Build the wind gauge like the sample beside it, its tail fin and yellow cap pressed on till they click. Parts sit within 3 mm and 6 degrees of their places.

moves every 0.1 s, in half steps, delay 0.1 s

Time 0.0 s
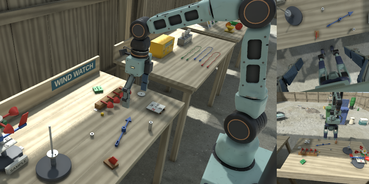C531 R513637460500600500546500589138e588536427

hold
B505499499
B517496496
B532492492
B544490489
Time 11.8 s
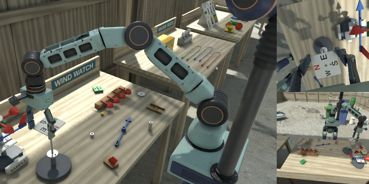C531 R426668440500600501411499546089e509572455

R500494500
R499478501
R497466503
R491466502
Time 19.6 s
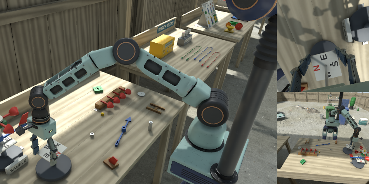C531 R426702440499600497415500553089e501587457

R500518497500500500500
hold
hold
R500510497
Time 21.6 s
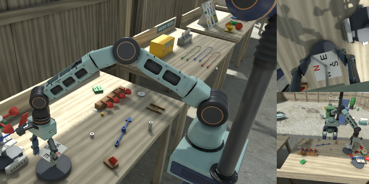C531 R426702440498600497414500551089e501587457

R500514497
R499516499
hold
hold
R499508499
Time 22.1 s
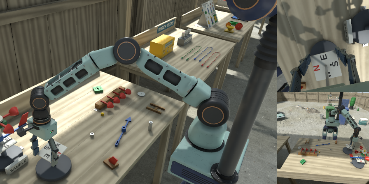C531 R427703439498600498413500549089e501587457

R499500499500496500500
R502496496500488500500
R504496496500478500500
R506498495500474500500
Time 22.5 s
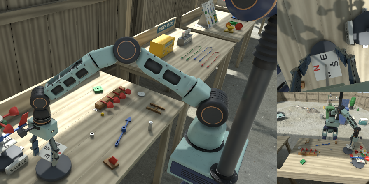C531 R427702439498600497410500543089e502586458

R506504495500478500500
R503510497500488500500
R501516499
R500512497500498500500
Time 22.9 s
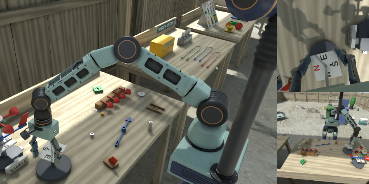C531 R428703439499600497405499531089e502586459

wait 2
R500508500
R500504500
R500500500
R500498500500500500500
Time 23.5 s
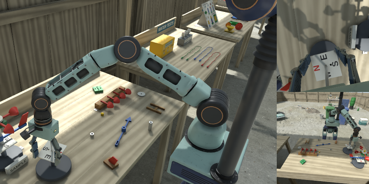C531 R428703439499600497405500531089e502586459

R499496501500506500500
R496496501500514500500
R493498504501524499500
R491500505500530500500
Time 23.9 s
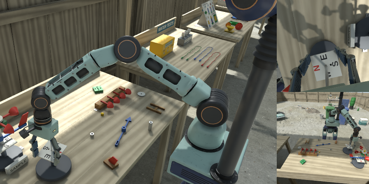C531 R428702439498600497407500538089e502586458

R490500507501534501500
R490500507501536501500
R490500507501536499500e497506494
R490500509501538499500
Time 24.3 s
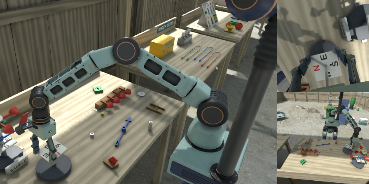C531 R425702440498600498420499561089e501586456

R490500509500538500500
R491500508500536503500
R492500509501536501500
R492500509501536499500
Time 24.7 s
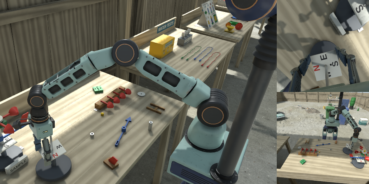C531 R423702442497600499441499581089e500587455

R494500511500536500500
R494500511500536500500
R495500512500538500500
R495500512500538500500
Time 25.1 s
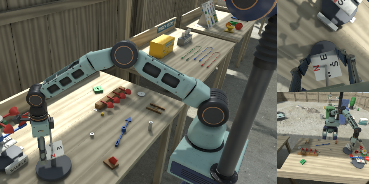C531 R422702445497600499466500594089e500588453

R497500511501536501500
R497500511501536501500
R498500513500536500500
R498500513500536500500
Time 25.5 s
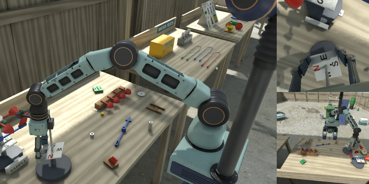C531 R421702448497600501494499600089e500587452

R501500513500536500500
R501500513500536500500
R501500513500538500500
R504500513500538500500
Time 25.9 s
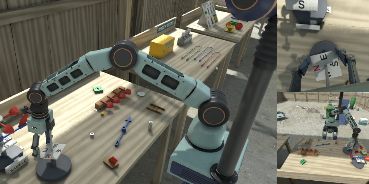C531 R422702450497600501522500598089e499587451

R502500511500536500500
R505500512500536500500
R505500512500536500500
R507500510500536500500
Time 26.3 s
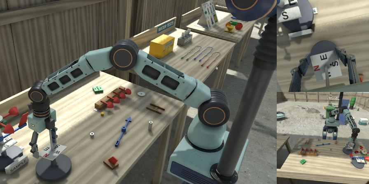C531 R423702453497600502549500587089e500587450

R507500510500538500500
R508500509501536499500
R508500509501536499500
R509500508500536500500
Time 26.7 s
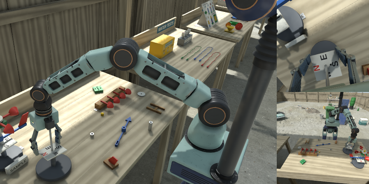C531 R424703455498600503571499570089e500586448

R509500508500538500500
R511500506500536500500
R510500505500536500500
R511500503500538500500
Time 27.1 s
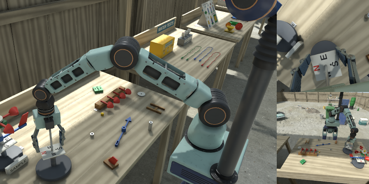C531 R427703457499600503588500547089e500584447

R511500503500538500500
R511500503500536500500
R511500501500536500500
R511500501500536497500
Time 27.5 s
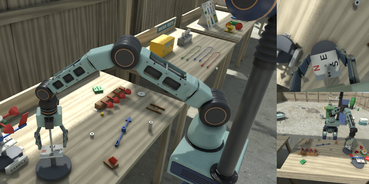C531 R429703458499600503598500520089e501582445

R513500499499538499500
R511500498500536500500
R511500498500536500500
R512500495499536499500
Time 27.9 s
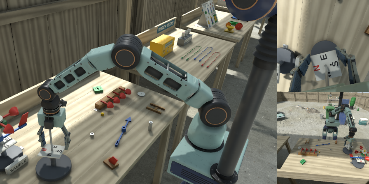C531 R432703458500600504600500492089e502581442

R512500495500538500500
R512500495500538500500
R510500493499534499500
R507500493499530499500
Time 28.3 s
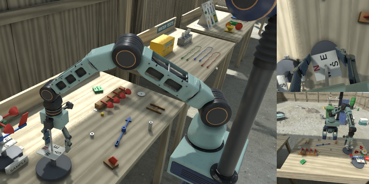C531 R435703458501600503593500464089e502579439

R507500493500526500500
R503500495500518500500
R502500496
R500500497499502501500
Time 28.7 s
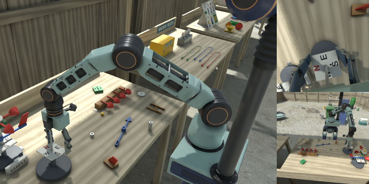C531 R436703457502600503586500449089e502579437

R500502497
R499506499
R497508497
R497510497
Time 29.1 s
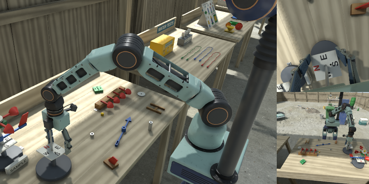C531 R437703457501600503585500448089e503579437

hold
hold
R500506500
R501502501497500500517
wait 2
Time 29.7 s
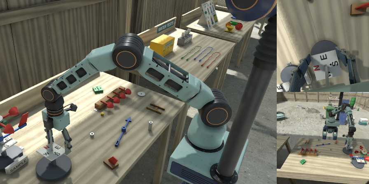C531 R436703457501600502585500448093e503579437

hold
hold
hold
R499486501
R500468500
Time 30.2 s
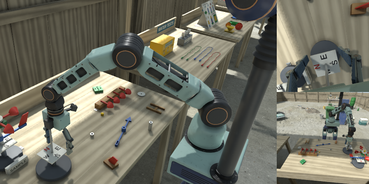C531 R437703457501600502586500448106e503579438

R500442500
R503426500
R501428501
R503444503500498500500
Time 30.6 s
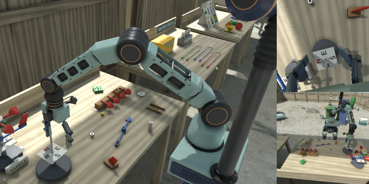C531 R437691457501600502586500448106e507572437

R508468515500492500500
R517486531499482499497
R528500550499466499500e513486542
R538512563499450499474
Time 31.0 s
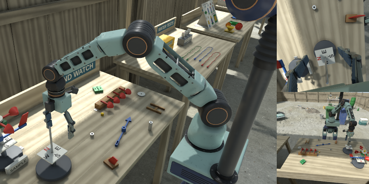C531 R438683461501600502589500454105e510567439

R544524576500432500500
R546532582500418500463
R546536582499414499500
R547540579499412499500
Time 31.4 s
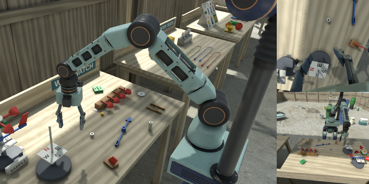C531 R448688476500600501600500502072e514565452

R547548576500410500500
R544552576500414500500
R539552567500426500500
R534556559500438500500
